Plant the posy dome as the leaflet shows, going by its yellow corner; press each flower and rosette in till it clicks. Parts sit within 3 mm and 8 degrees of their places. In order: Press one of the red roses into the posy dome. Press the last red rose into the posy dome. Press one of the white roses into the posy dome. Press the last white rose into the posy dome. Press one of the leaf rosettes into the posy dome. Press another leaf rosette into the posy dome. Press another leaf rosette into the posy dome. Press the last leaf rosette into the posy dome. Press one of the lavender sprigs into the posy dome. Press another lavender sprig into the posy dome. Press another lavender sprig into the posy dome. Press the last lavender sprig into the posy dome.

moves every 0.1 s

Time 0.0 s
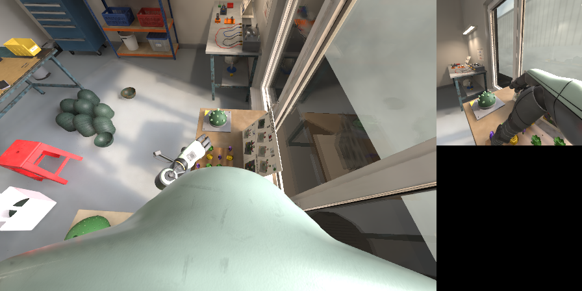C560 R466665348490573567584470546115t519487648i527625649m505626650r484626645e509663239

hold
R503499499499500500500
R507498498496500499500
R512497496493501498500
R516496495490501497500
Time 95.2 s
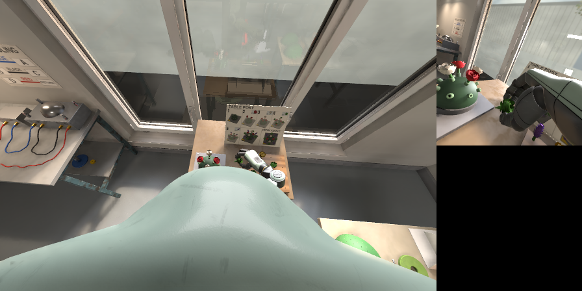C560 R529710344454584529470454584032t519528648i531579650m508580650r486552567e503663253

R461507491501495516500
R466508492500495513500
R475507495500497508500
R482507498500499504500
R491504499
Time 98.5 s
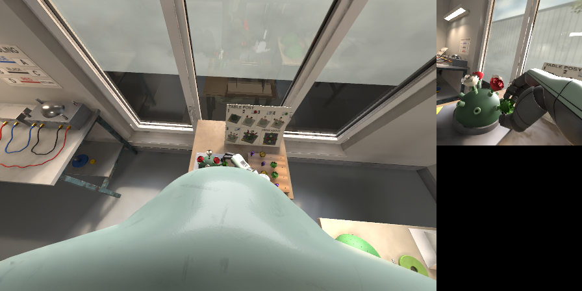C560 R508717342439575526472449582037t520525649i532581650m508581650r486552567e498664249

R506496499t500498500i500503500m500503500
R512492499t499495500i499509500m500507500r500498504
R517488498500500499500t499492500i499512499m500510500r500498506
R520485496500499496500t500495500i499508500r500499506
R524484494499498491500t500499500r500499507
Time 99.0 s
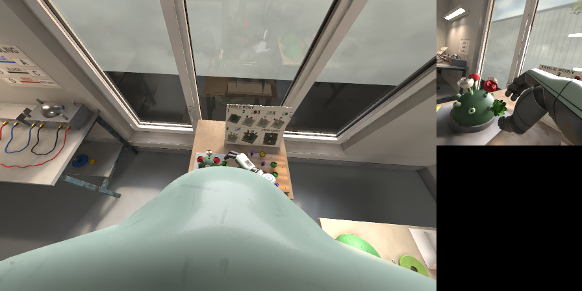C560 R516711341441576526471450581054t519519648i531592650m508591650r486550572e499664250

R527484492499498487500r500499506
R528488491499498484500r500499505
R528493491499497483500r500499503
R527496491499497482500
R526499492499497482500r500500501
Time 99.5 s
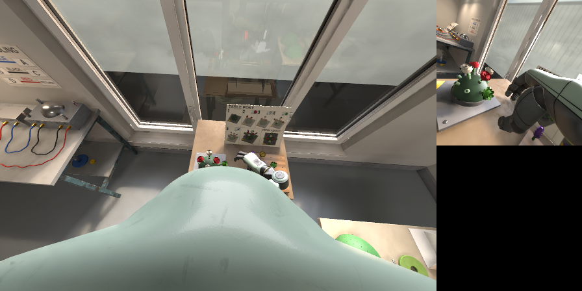C560 R532706336465591523454462580053t519520648i531592650m508592650r487548579e501664251

R524500492499498483500
R523501492499498483500
R522501493499497482500
R521501493499497482500
R519504493499498482500
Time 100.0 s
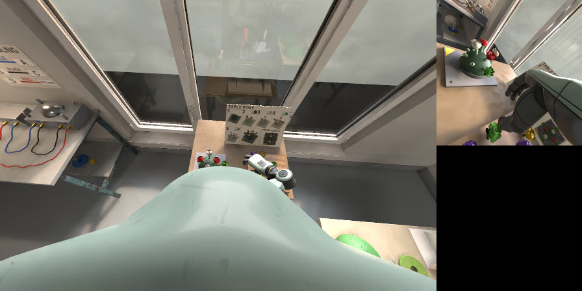C560 R547707331496598520440482578053t519520648i531592650m508592650r487548580e501664251

R515508495499498483500
R510512496499498485500
R506515497499499487500
R502517499500499492500
R501516500500499496500
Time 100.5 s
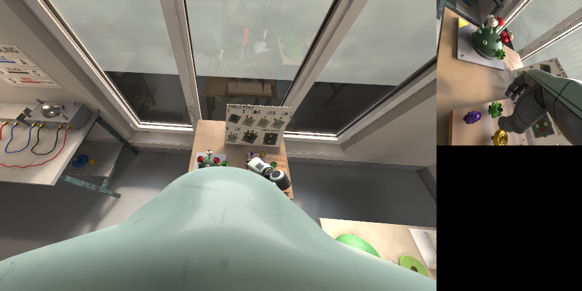C560 R553714329521596519436498576053t519520648i531592650m508592650r487548580e496664247

R501509500
R500503500
hold
hold
R499503499
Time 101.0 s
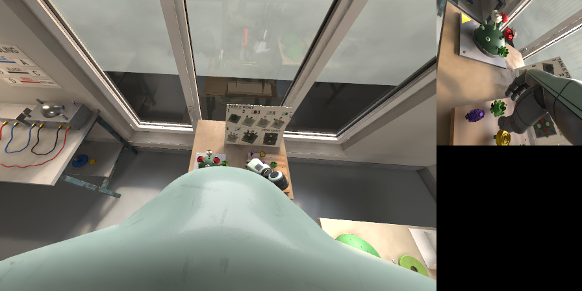C560 R553717329522596519435500576053t519520648i531592650m508592650r487548580e496664247

R499507499
R500511499500500499500
R500514500t500502500i500498500m500498500
R499513500t500505500i500494500m500495500
R500510500
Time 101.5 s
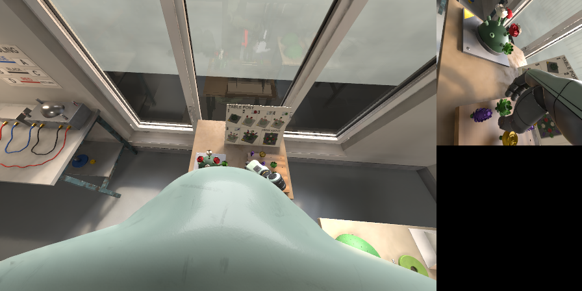C560 R553723329523596519435500576050t519522648i531590650m508590650r487548580e495664247

R500507500t500504500i500494500m500495500
R500504500t500503500i500494500m500495500
Rt500503500i500494500m500495500
Rt500503500i500494500m500495500
Rt500504500i500494500m500495500
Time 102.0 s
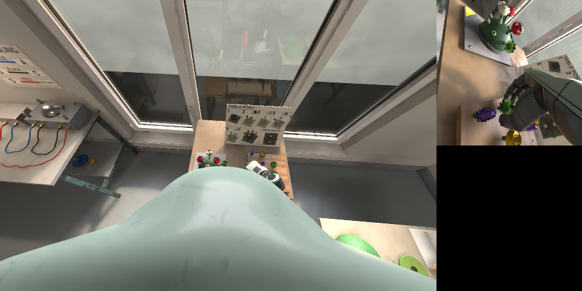C560 R553725329523596519435500576037t519526649i531582650m508583650r487548580e495664247

Rt500499500i500499499m500495500
Rt500505499i500495499m500498499
Rt501519496i499490497m500493497r500500497
R501498500t503532491i498485496m499489495r500500496
R501496500t502525494i498488497m499490497
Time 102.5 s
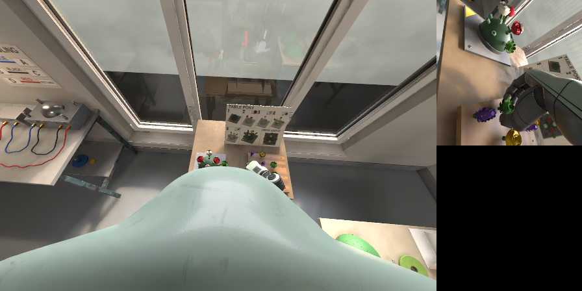C560 R553725329523596519435500576033t519528648i531579650m508580649r487549577e495664247

R500492500t503524494i498486496m499489496r500500497
R500489500m500489496r500500497
R500485500r500500497
R500482500r500501497
R500483500t502524494r500501497
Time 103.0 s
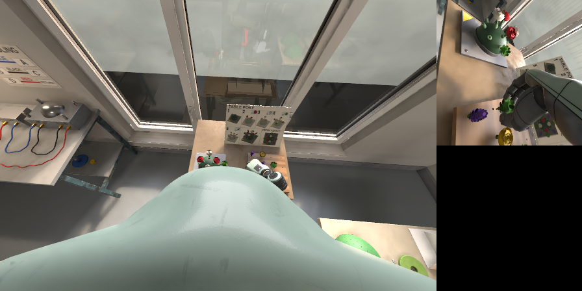C560 R553718329523595519435500576032t519528648i531579650m508580649r487549573e495664246

R500486500
R500492500r500501497
Rr500501497
hold
Rt503524494r500501498
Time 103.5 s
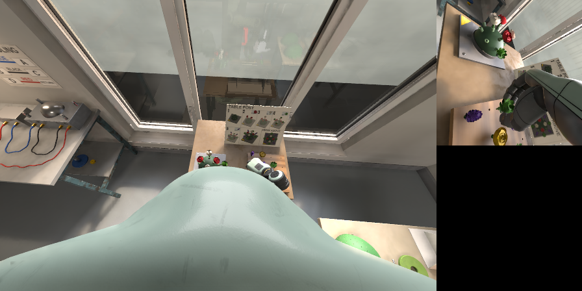C560 R553714329523596519435500576032t519528648i531579650m508580649r486551568e495664247

R500499501
R497493503
R492488505
R481486511499500499500
R470485518499500497500
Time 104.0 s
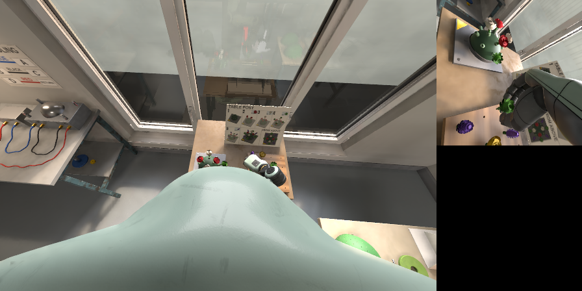C560 R547709333524595518435502576032t519528648i531579650m508580649r486551567e494663246

R463485521499499496500
R460486520499499495500t503529491i497483495m500487495
R460487519499499495500t504533490i497482494m500485494
R461486517499499495500t504534489i497481494m499485494
R461486515499499495500
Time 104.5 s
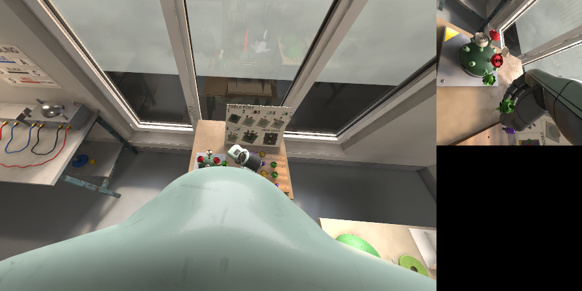C560 R526701343534593515435512575032t519529648i531579650m508580649r486551567e493663240

R461485514499499495500
R462485513499499495500
R463485512499499495500
R462485511498499494500
R461485510498499493500
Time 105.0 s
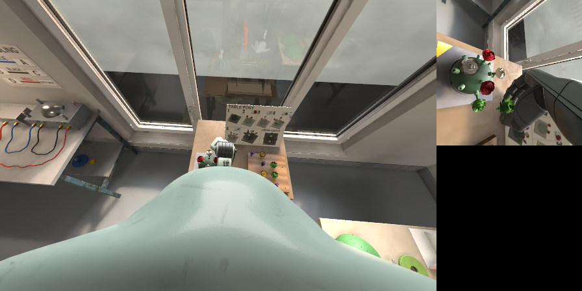C560 R505692350545588512436522574032t519529648i531579650m507580649r486551567e497663243

R461487509498498493500
R460487509497498493500
R458488508497498492500
R456490507497498491500
R453494506496497490500
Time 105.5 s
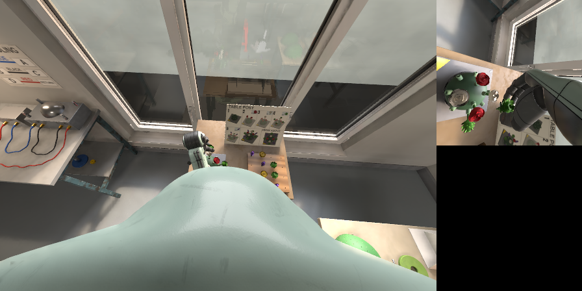C560 R482685354560580510439537570032t519529648i531579650m507580649r486551567e495663256

R451497504496497489500
R450504501496497489500
R450512498496496488500
R453521494497495487500
R459529491497495486500
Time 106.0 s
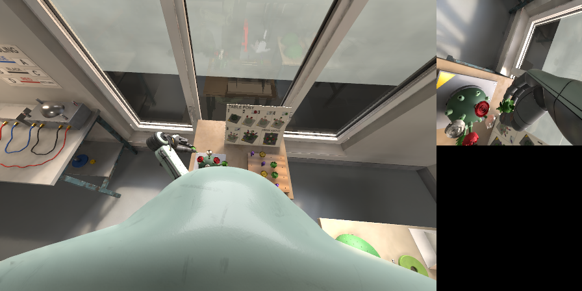C560 R456691353578562509447557563032t519529648i531579650m507580649r486551567e482660269

R467535489497495486500
R475538488497494487500
R487539488497495488500
R498536490497495490500
R506528493498496493500
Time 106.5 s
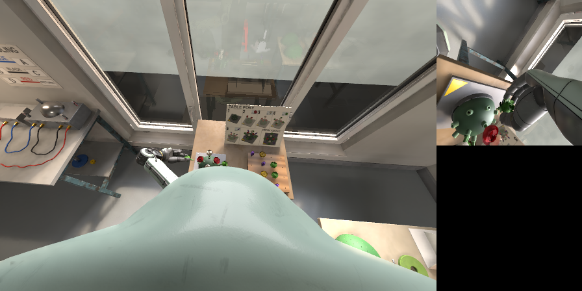C560 R448711348590541514458573555032t519529648i531579650m507580649r486551567e474658270

R511519496499498497500
R510511497
hold
hold
hold
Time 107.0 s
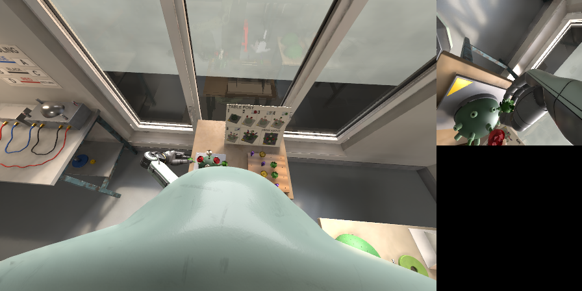C560 R451715347590540515459573554032t519529648i531579650m507580649r486551567e475659269

hold
hold
R502501500500499499500
R504503499501499498500
R504503499501499499500
R504503499
